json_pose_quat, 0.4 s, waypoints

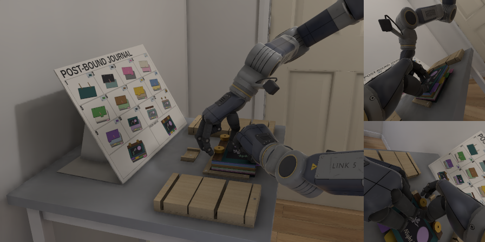R 444 39 53, 0 0 -100, 85 52 0, 39, tips 16 19 124, 25 72 125, 7 74 125, -10 41 59, -21 40 53. L 368 48 55, 39 -60 -70, -39 58 -72, 10, tips 15 -35 123, 23 -61 125, 6 -60 125, -10 -40 66, -21 -39 60. Base. Camera 280 813 414, 30 -89 -34, -95 -31 -3
{"right": {"position": [0.444, 0.039, 0.053], "rotation": [0.000, -0.488, -0.873, 0.001], "gripper": 0.039, "thumb": [0.016, 0.019, 0.124], "index": [0.025, 0.072, 0.125], "middle": [0.007, 0.074, 0.125], "ring": [-0.010, 0.041, 0.059], "little": [-0.021, 0.040, 0.053]}, "left": {"position": [0.368, 0.048, 0.055], "rotation": [0.111, -0.266, 0.881, -0.374], "gripper": 0.010, "thumb": [0.015, -0.035, 0.123], "index": [0.023, -0.061, 0.125], "middle": [0.006, -0.060, 0.125], "ring": [-0.010, -0.040, 0.066], "little": [-0.021, -0.039, 0.060]}, "base": [0.000, 0.000, 0.000]}

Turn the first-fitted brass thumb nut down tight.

{"right": {"position": [0.444, 0.040, 0.053], "rotation": [0.001, -0.410, -0.912, 0.001], "gripper": 0.042, "thumb": [0.015, 0.019, 0.124], "index": [0.023, 0.076, 0.125], "middle": [0.007, 0.075, 0.125], "ring": [-0.010, 0.041, 0.064], "little": [-0.021, 0.039, 0.058]}, "left": {"position": [0.369, 0.050, 0.046], "rotation": [0.110, -0.268, 0.884, -0.367], "gripper": 0.038, "thumb": [0.014, -0.008, 0.126], "index": [0.024, -0.060, 0.126], "middle": [0.006, -0.061, 0.126]}}
